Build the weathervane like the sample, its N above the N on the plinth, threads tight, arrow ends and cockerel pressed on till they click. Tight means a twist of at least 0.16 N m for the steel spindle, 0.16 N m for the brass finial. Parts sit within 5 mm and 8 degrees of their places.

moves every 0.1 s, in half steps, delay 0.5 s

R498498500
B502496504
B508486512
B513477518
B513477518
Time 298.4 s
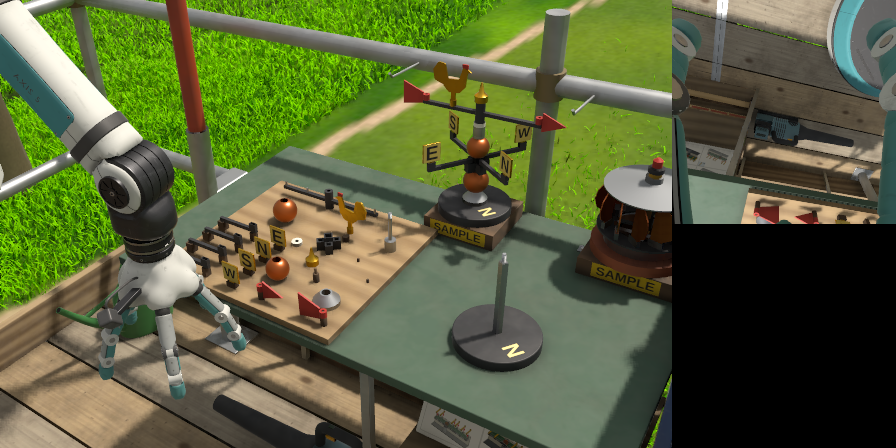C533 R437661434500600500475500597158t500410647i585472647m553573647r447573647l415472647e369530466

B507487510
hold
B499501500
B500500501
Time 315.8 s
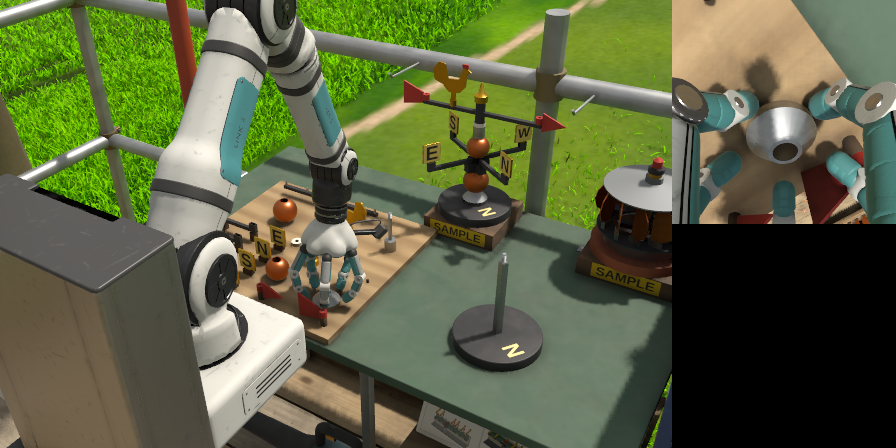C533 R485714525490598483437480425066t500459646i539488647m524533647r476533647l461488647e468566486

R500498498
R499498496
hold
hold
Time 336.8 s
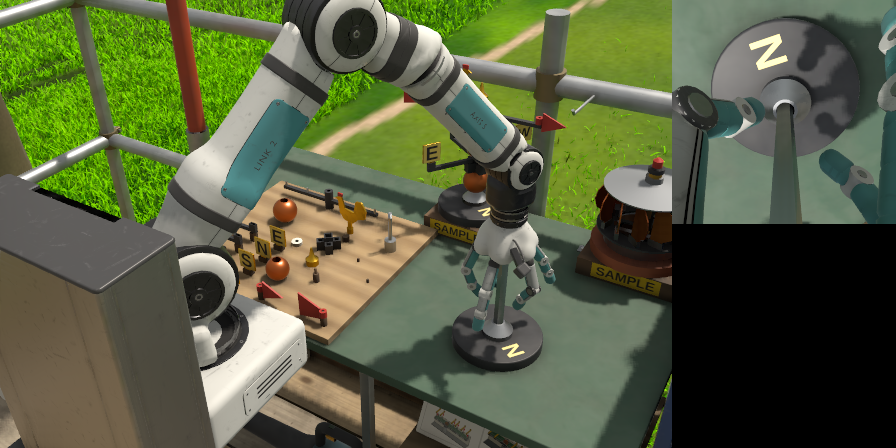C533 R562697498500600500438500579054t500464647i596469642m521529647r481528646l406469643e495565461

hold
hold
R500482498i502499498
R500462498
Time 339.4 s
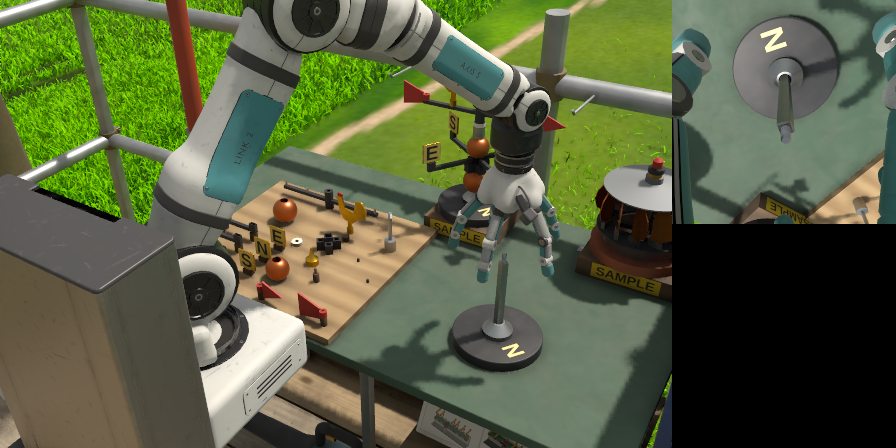C533 R562673498500600500438500579158t500414648i587471646m551571648r449571648l412472646e484557455

R464478534t500508500i491503500m494492500r506492500l510503500
R446484554t500505500i490503500m494492500r506492500l510503500
R431492569t500504500i490504500m494492500r506492500l510503500
R422500577t500504500i489504500m494492500r507491500l510504500
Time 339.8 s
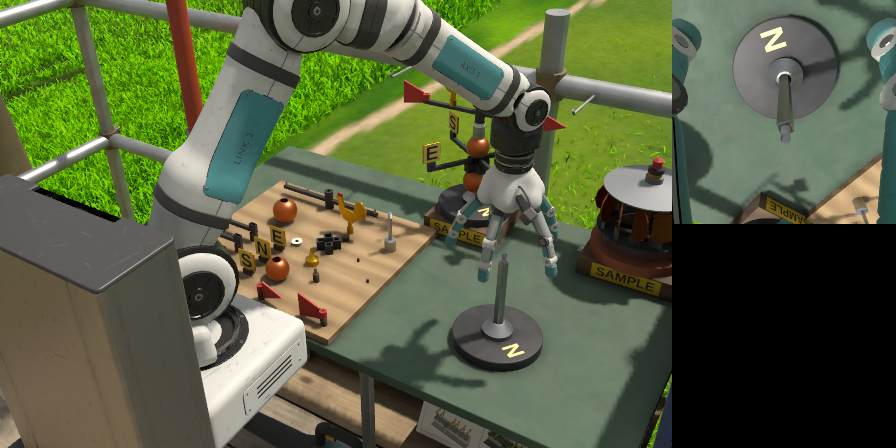C533 R561672498500600500438500579158t500412647i585472647m552572647r448572647l415473646e484556455

R423502581t500505500i489504500m494492500r507491500l511504500
R423506581500498502500t500506500i489503500m494492500r507491500l511504500
R420508580t500507500i489503500m494492500r506491500l511503500
R420510580t500508500i489503500m494491500r506491500l511503500
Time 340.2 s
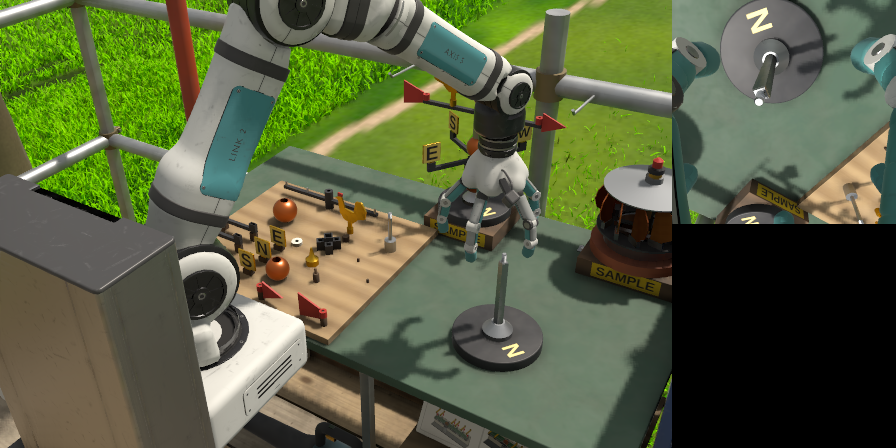C533 R554668505500600500438500579136t500425647i573476647m545562647r455562647l428476647e479554456

R422512579t500508500i489504500m494491500r507491500l511503500
R422514579t500509500i489504500m493491500r507490500l511504500
R422516577500498500500t500509500i490504500m493491500r507491500l510503500
R424516579t500509500i495502500m497495500r503496500l505502500
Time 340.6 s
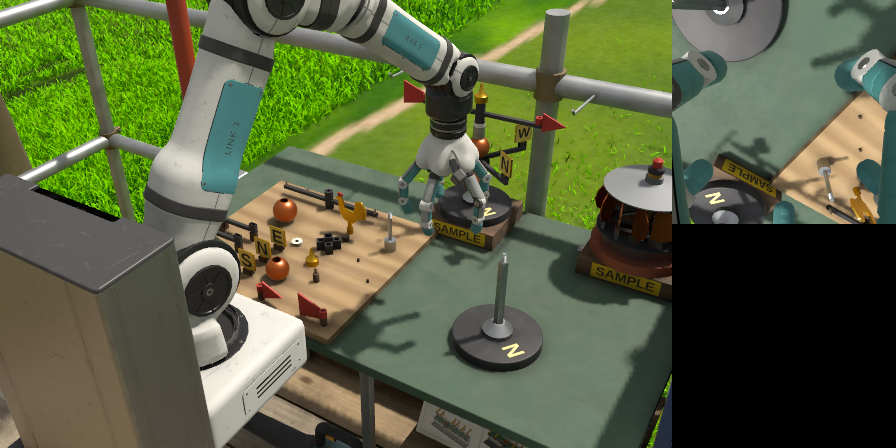C533 R538669523500600500438501578115t500431647i560481647m538552647r463551647l441481647e473554461

R424518579t500510500i496501500m497495500r502496500l504501500
R424520579502498502500t500510500
R424522577t500503499i495502499m496495499r504495499l505502499
R424524577t500506498i490503497m493491497r506492497l509503497
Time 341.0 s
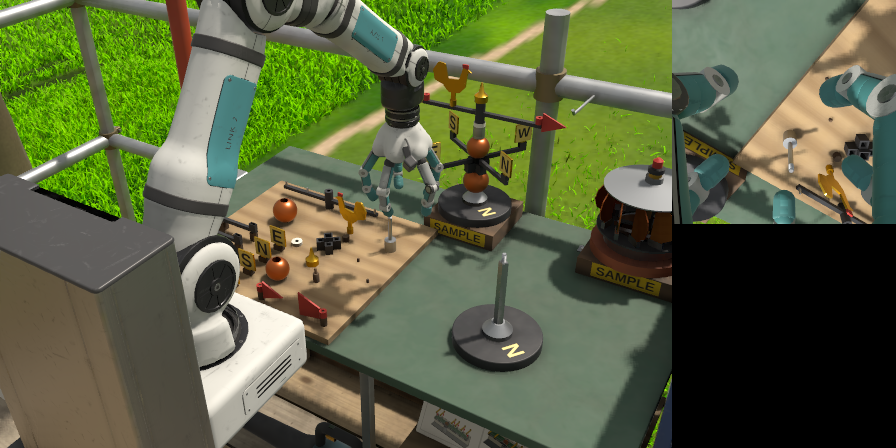C533 R520672541500600499437501578091t500441647i547485647m530542647r471540647l453485647e469555469

R424524577t500501500i500500499m499499500r501500500l500500499
R426526577t500503501i503499501m502502501r498503501l497499501
R426530575502498500500t500501501m503504501
R426534575
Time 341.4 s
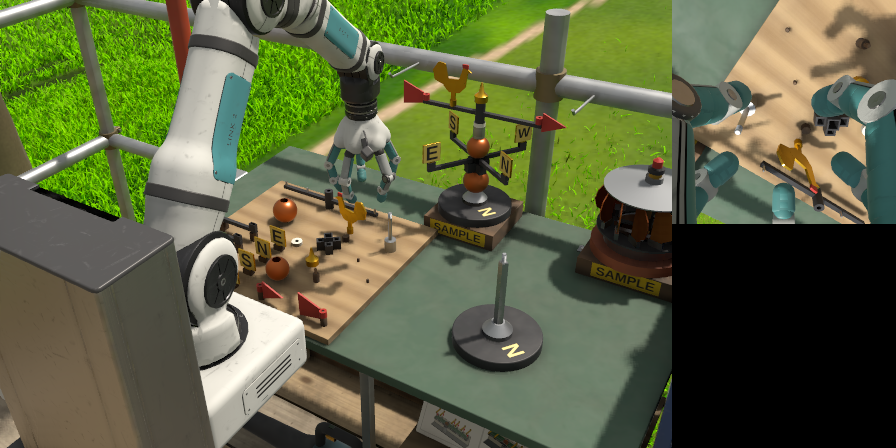C533 R503676558500600499436501577073t500454647i541487647m526535647r475535647l460487647e465559479

R427536574r499501500
R433540569l499500500
R441544561
R453544549
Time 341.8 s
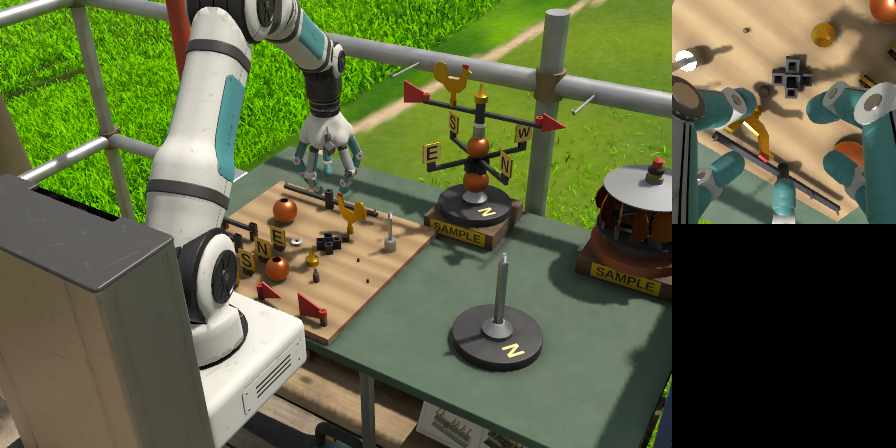C533 R484682578500600499436501577066t500457647i538488646m524532647r477533647l462487646e459569494

R464542534502498502500
R477536519
R491528508
R498516500
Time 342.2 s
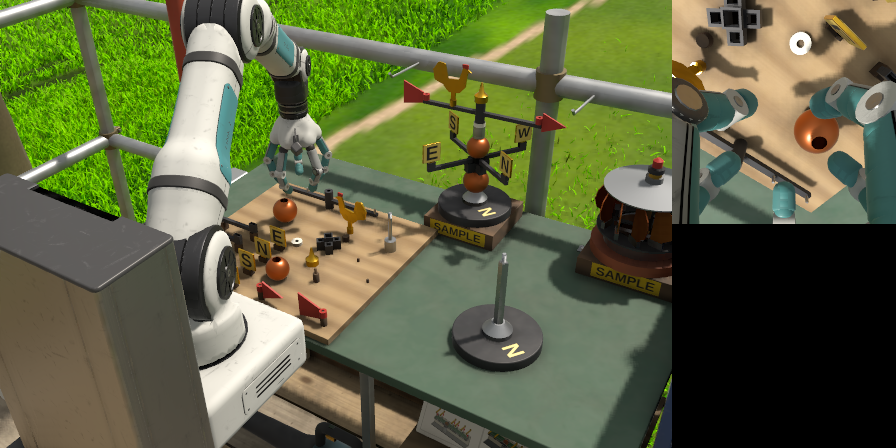C533 R468691594501600499436501576068t500458647i539487647m525534647r475534647l460487647e454582505

hold
hold
hold
hold
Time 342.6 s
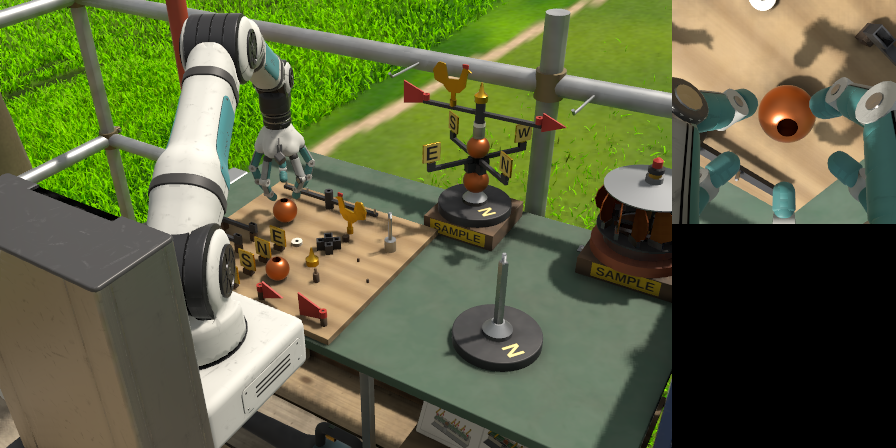C533 R462699601500600499435501576068t500458647i539487647m525534647r475534647l460487647e452589510

hold
R501498496
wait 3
R499508496
R499518494
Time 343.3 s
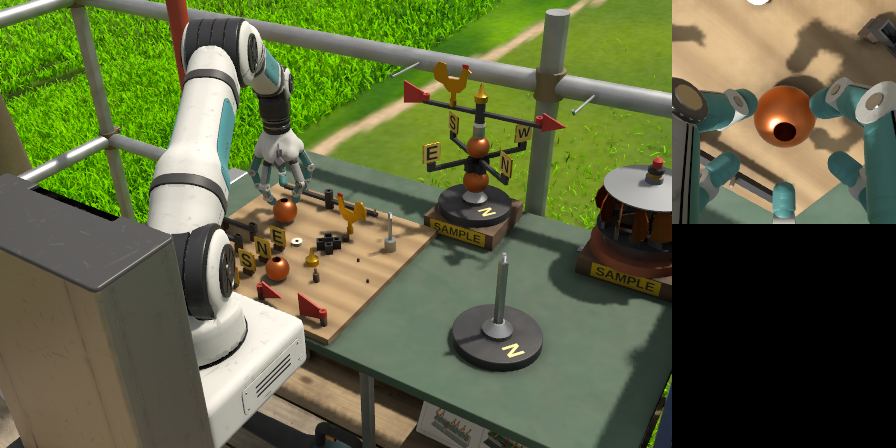C533 R461701601500600500435500576068t500458647i539487647m525534647r475534647l460487647e452590511

R499530494
R499536496
R499536496
R501528496
R502518498
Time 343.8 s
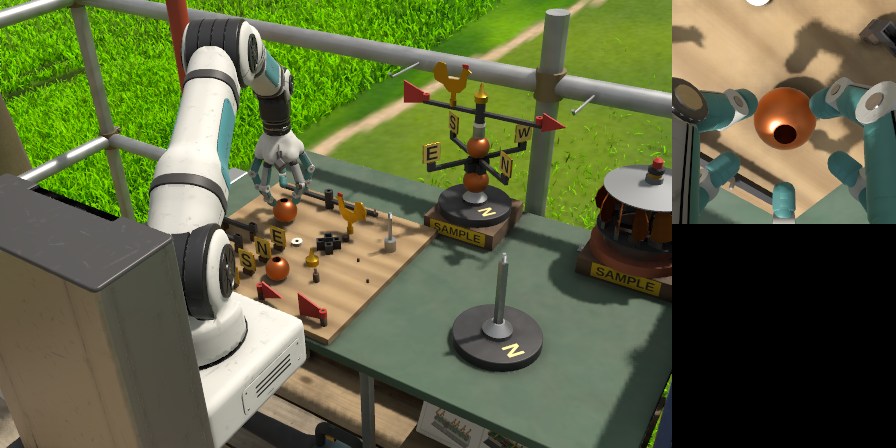C533 R461704601500600500435500576068t500458647i539487647m525534647r475534647l460487647e452591511

R502514498
hold
hold
hold
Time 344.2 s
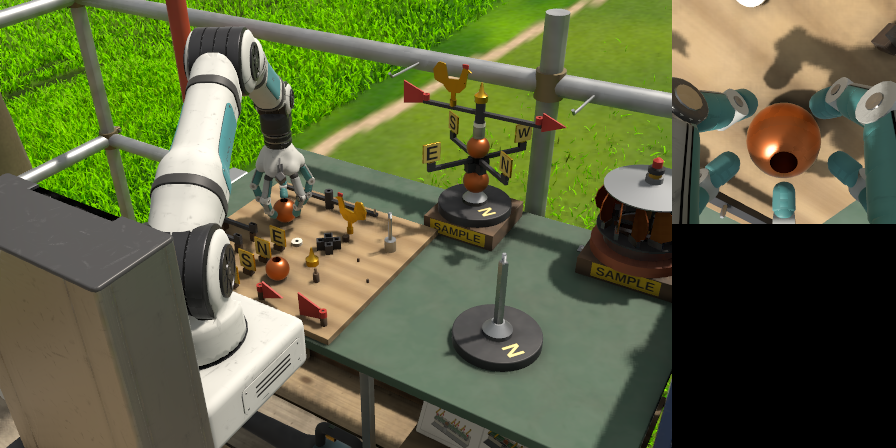C533 R461710601500600500435500576068t500458647i539487647m525534647r475534647l460487647e452594513

hold
Rt500502500i498501500m499499500r501498500l502501500
Rt500506500i495502500m497496500r503496500l505502500
Rr503496500
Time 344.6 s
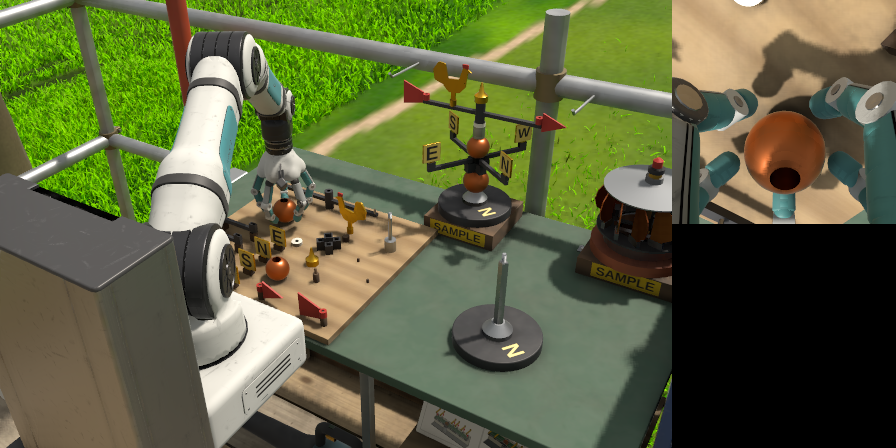C533 R461713601500600500435500576068t500458647i539487647m525534647r475534647l460487647e452596513

Rt500506500i495502500m497496500r503496500l505501500
Rt500506500i495501500m497496500r503496500l505501500
Rt500506500i495501500m497496500r503496500l505501500
Rt500506500i494502500m497496500r503496500l505502500
Rt500502499i497501499m499498499r501498499l502501499
Rt500506497i492502497m495493497r505493497l507502497
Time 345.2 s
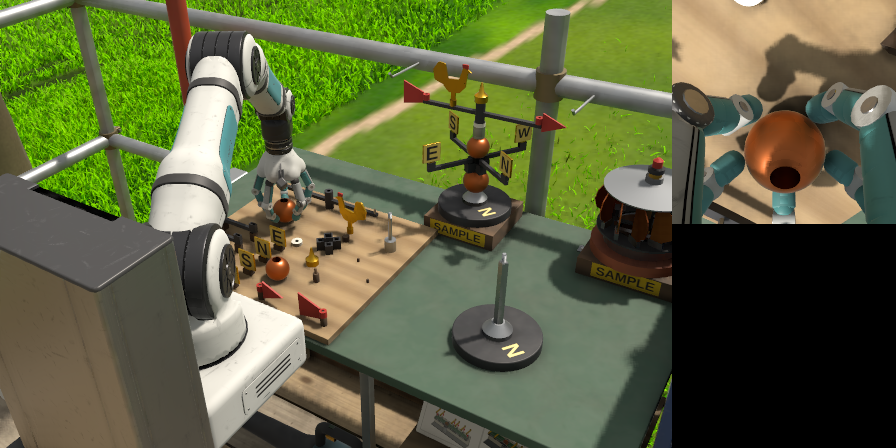C533 R461713601500600500435500576059t500464647i535489647m522530647r478531647l464489647e452596513

Rt500510495i487504494m492488494r509488494l513504494
Rt500512495i484505493m490486493r510486493l516505493
Rl515505494
hold
hold
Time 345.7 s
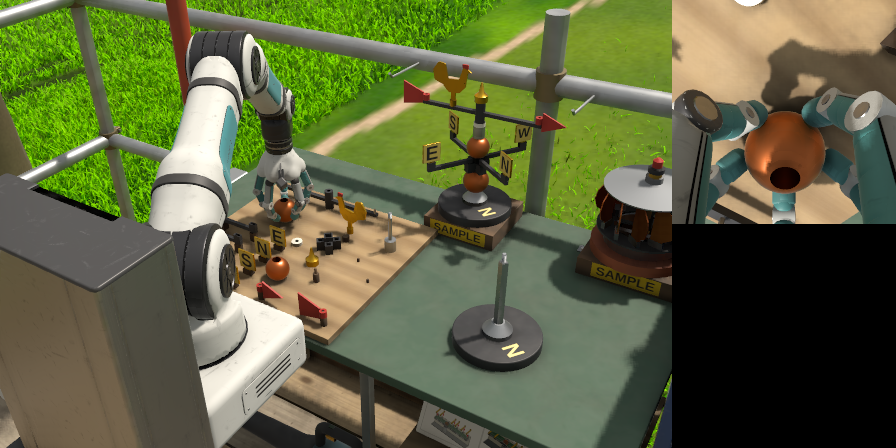C533 R461713601500600500435500576051t500468647i532490647m520528647r480528647l468490647e452596513

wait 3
R499496496
hold
R500496498
hold
R500494498
R499480496
R501466496
R506456491
R515452483
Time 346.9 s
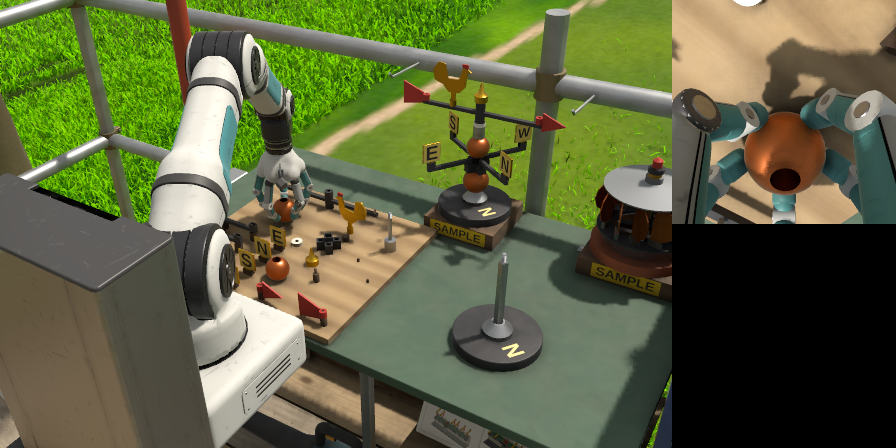C533 R461713601500600500435500576050t500469646i531490647m520527646r480527646l469490646e452596513

R533448463
R551446442
R566446425500502500500
R575446417i485506494m491486494l514505495
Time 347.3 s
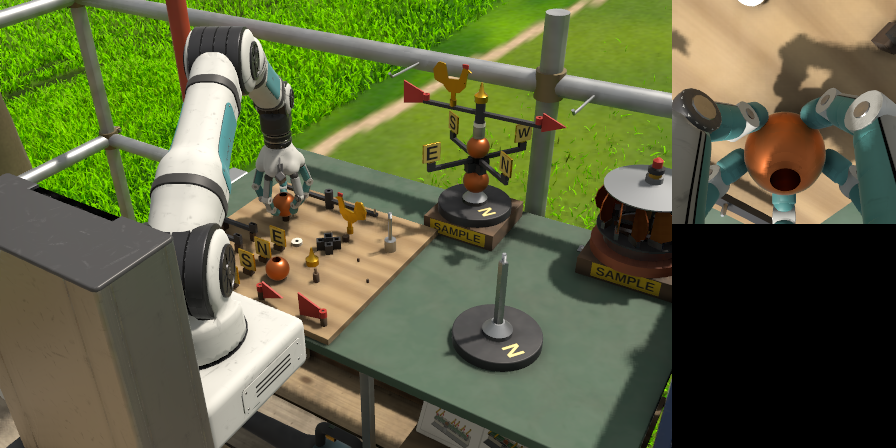C533 R461708601500600500435500576050t500469646i531490647m520527646r480527646l469490646e452594512

R580450414
R580452414
R580456414498502500500
R580456412
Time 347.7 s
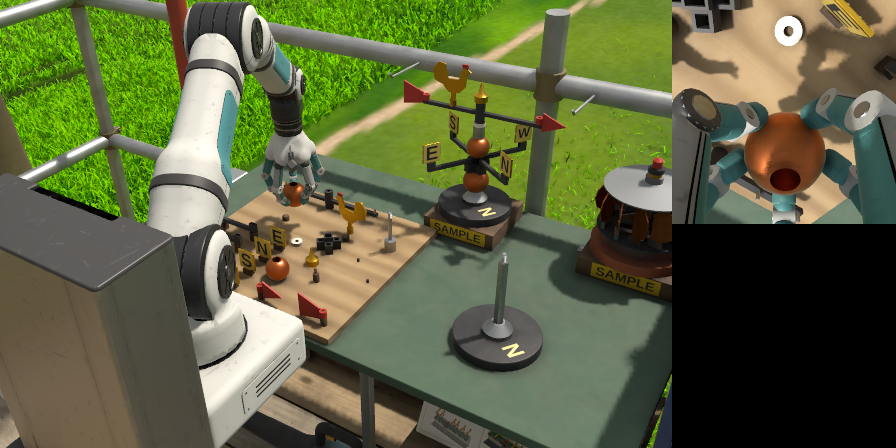C533 R470698592500600500435500576050t500469646i531490647m520527646r480527646l469490646e455583506

R582458412
R582458412
R582462412500502498500
R582462412
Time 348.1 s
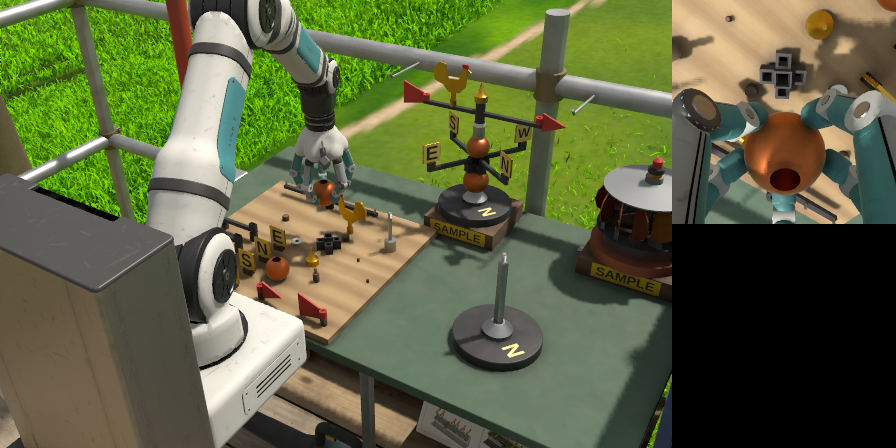C533 R490686572500600500436499577050t500469646i531490647m520527646r480527646l469490646e462566490

R582464412
R582464412
R581466410498502500500
R583466409
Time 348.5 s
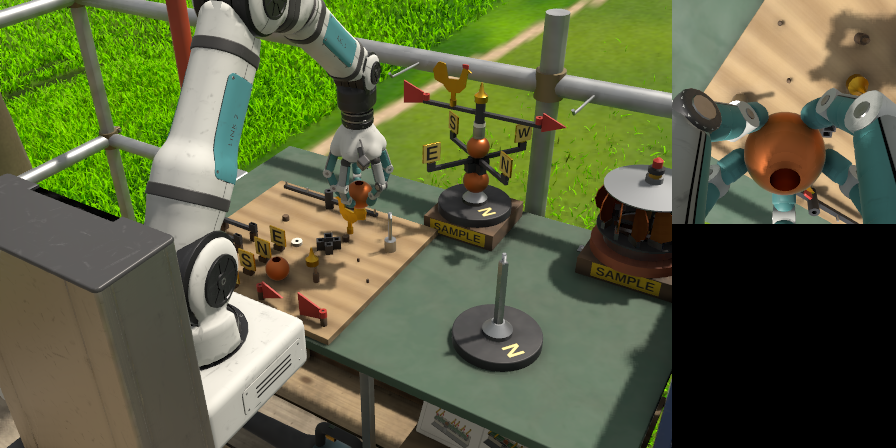C533 R505679555499600500436499577050t500469646i531490647m520527646r480527646l469490646e466560480

R583470409
R583470409
R584474411500502498500
R582476412
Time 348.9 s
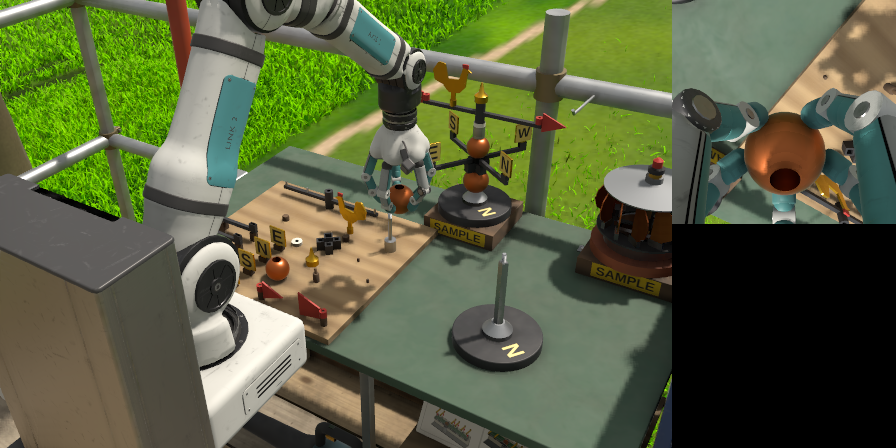C533 R526670534500600500437500578050t500469646i531490647m520527646r480527646l469490646e470554465

R573482420
R565490429500502500500
R549502443
R536510458
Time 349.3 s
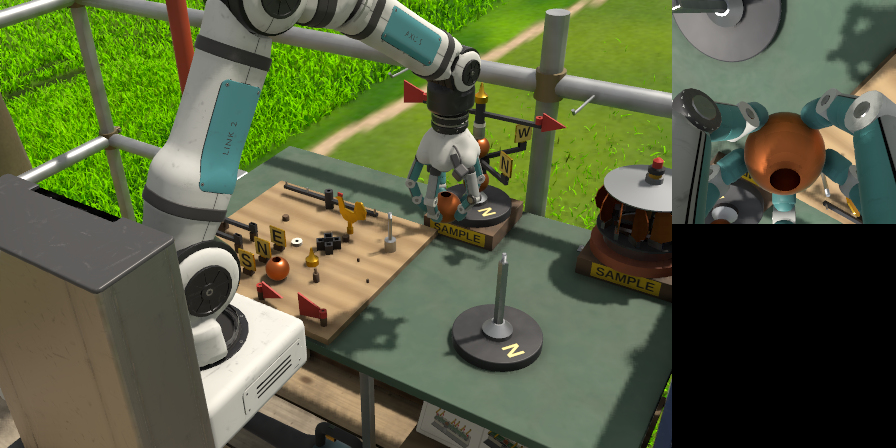C533 R544664515500600500438500578050t500469646i531490647m520527646r480527646l469490646e474553457

R518516478
R505518493i485507493m492486494r509486494l514506494
R498512498
hold
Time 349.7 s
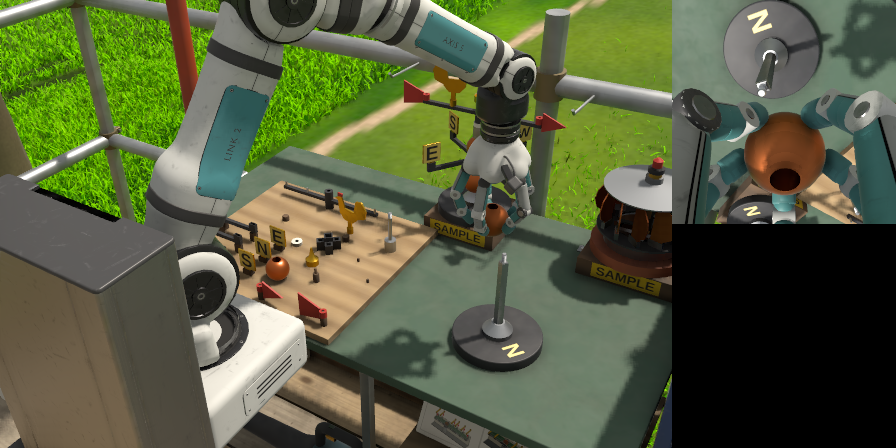C533 R558662501499600501439499579050t500469646i531490647m520527646r480527646l469490646e478553454

hold
hold
hold
R498500500
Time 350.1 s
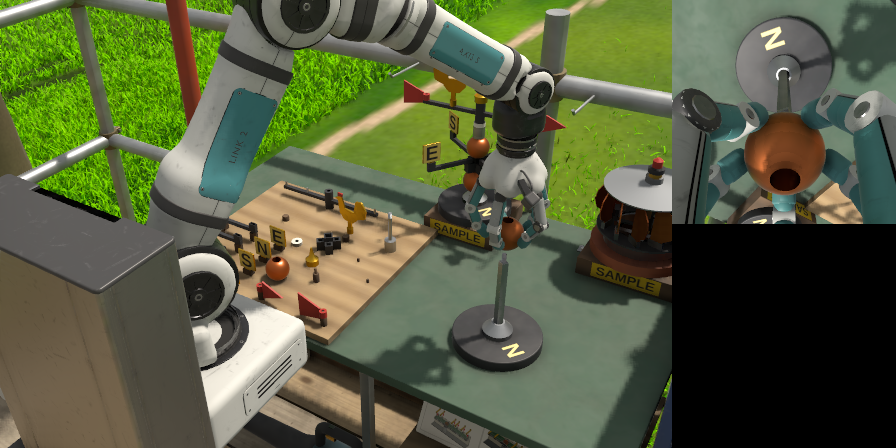C533 R561666497499600500439500579050t500469646i531490646m520527646r480527646l469490646e482555453

hold
R498500498
hold
R498498498
hold
R498500498
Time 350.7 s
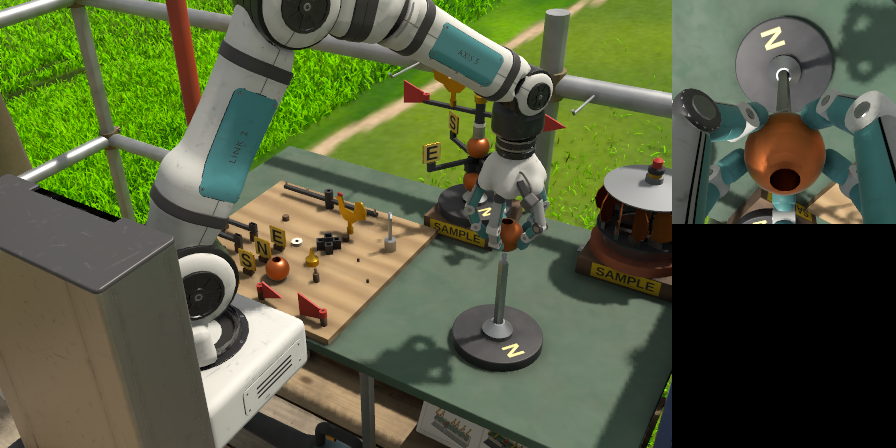C533 R561666497500600500439500579050t500469646i531490646m520527646r480527646l469490646e482555454

R500504498
R500508498
R499510496
R497508496
R498508498
R500508498
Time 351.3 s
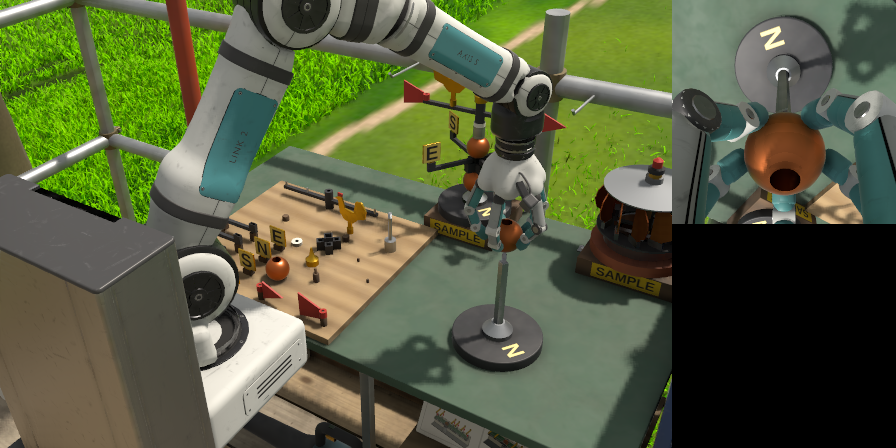C533 R561667497500600500439500579050t500469646i531490646m520527646r480527646l469490646e482555454

R500510498
R498508498
R498508498
R498508498
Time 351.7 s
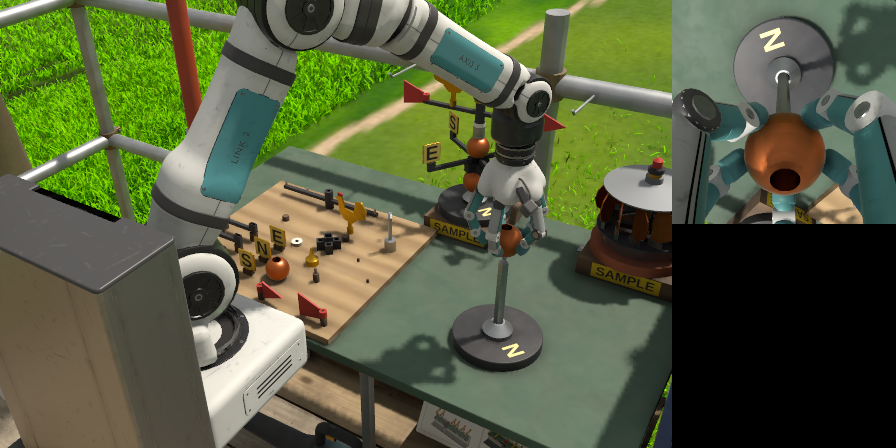C533 R561670497500600500439500579050t500469646i531490646m520527646r480527646l469490646e483556454

R500510498
R500508498
R500508498
hold
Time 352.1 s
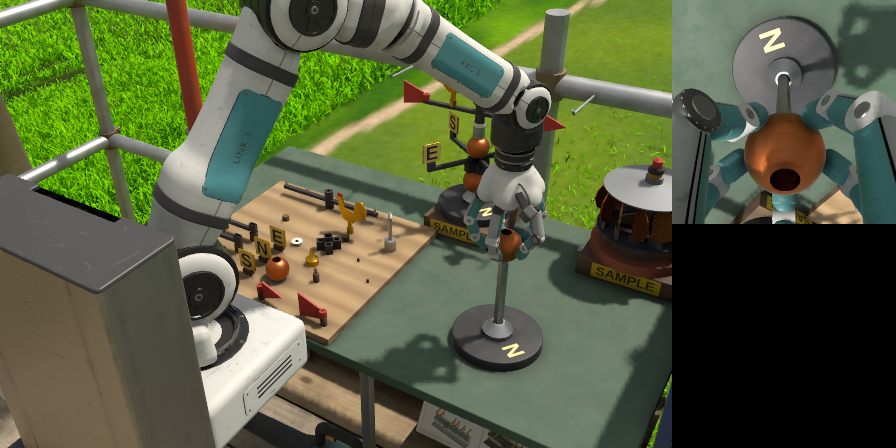C533 R561672497500600500439500579050t500469646i531490646m520527646r480527646l469490646e484556455

R498500498
R498498498
hold
hold
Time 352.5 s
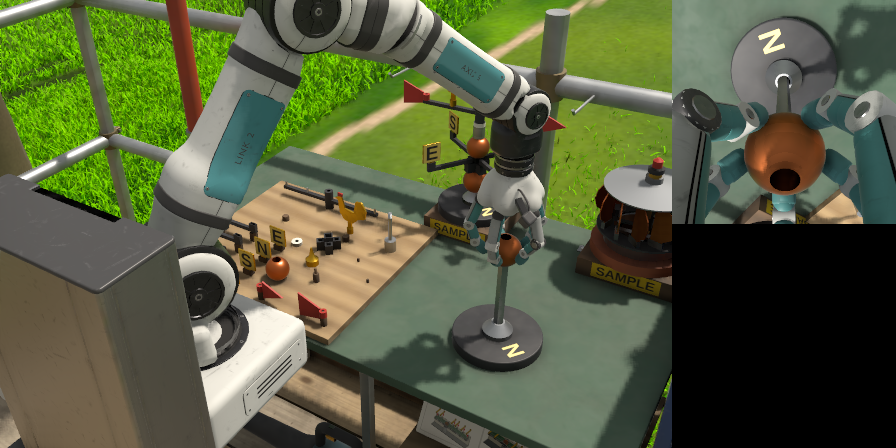C533 R561674497500600500439500579050t500469646i531490646m520527646r480527646l469490646e485557455

R498512498
R500526498
R500538498
R498546498
R498550498
R498548498
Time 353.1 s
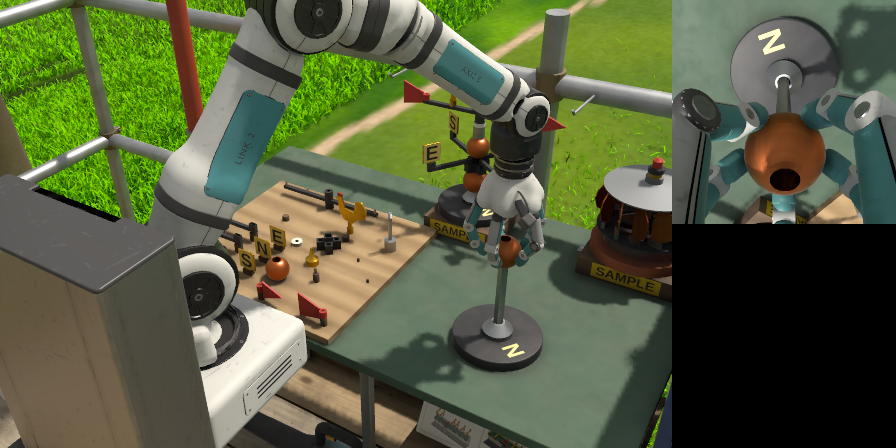C533 R561675497500600500439500579050t500469646i531490646m520527646r480527646l469490646e485557455

R500544498
R498540498
R498532498
R498520498
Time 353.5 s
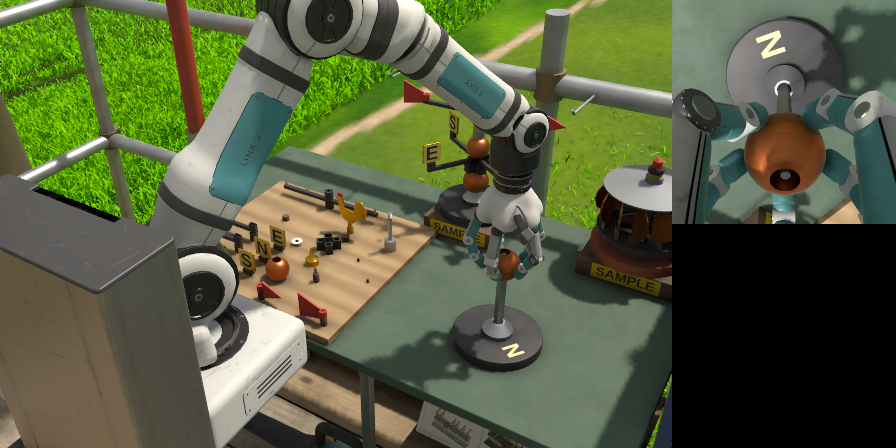C533 R561684497500600500439500579050t500469646i531490646m520527646r480527646l469490646e490561458

R500514498
R500510498
R500506498
R498500498
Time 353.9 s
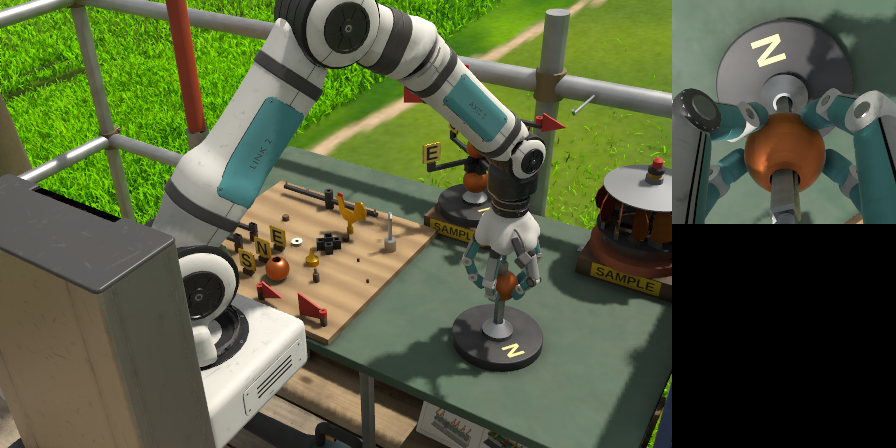C533 R561694497499600500439500579050t500469646i531490646m520527646r480527646l469490646e494564460

hold
hold
Rt500508497i489505496m494489496r507489496l510505496
Rt500503499i496502499m498496499r502496499l504502499
